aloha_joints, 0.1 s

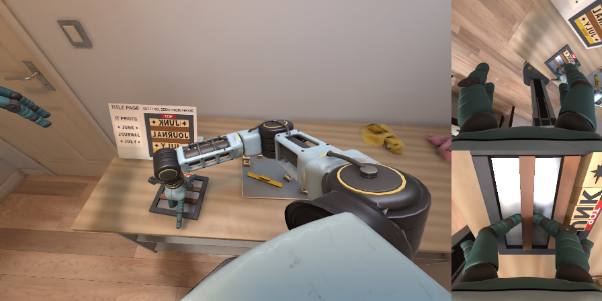R joints 60 30 -83 104 63 -88 118, 408 -66 25, 0 0 -100, 70 -71 0, 13, tips 19 -14 131, 19 16 132, -19 94 114, -19 -94 114. L joints 128 18 -122 56 -51 97 -60, 564 170 381, 0 0 -100, 0 -100 0, 112, tips 19 66 131, 19 -66 131, -19 -66 131, -19 66 131. Torso joints 705. Base. Head -36 50. Camera 117 -45 601, 52 -38 -77, -59 -81 0
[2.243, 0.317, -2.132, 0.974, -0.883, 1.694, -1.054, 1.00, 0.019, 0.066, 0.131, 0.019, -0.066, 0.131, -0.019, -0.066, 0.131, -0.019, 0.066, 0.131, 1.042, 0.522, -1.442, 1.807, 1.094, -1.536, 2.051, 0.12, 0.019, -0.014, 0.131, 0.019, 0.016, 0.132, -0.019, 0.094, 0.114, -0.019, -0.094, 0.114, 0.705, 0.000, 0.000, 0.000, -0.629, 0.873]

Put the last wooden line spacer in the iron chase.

[2.242, 0.316, -2.132, 0.973, -0.883, 1.694, -1.054, 1.00, 0.019, 0.066, 0.131, 0.019, -0.066, 0.131, -0.019, -0.066, 0.131, -0.019, 0.066, 0.131, 1.041, 0.520, -1.443, 1.804, 1.094, -1.535, 2.050, 0.00, 0.019, -0.007, 0.129, 0.019, 0.005, 0.128, -0.019, 0.094, 0.113, -0.019, -0.094, 0.113, 0.705, 0.000, 0.000, 0.000, -0.629, 0.873]
